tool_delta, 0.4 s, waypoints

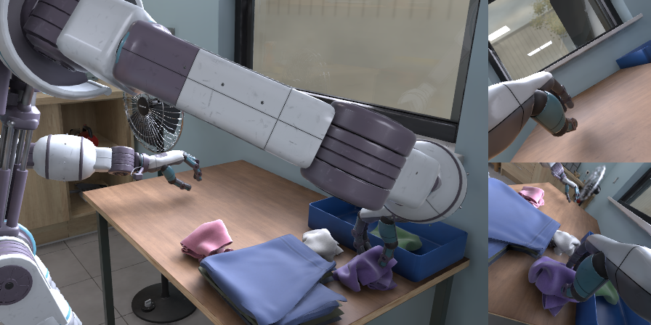R 324 551 999, 1 100 9, -52 -7 85, 40, tips 21 28 153, 29 89 155, 6 88 154. L -167 564 1505, 58 77 27, -67 64 -38, 25, tips 21 -35 153, 30 -81 154, 6 -81 154. Base. Camera 619, 1 31 95, 100 -2 0

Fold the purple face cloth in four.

R501500504500501499483t500508500i500490500m500492500 L500500500500500500499t500500500i500499500m500499500 B500500500
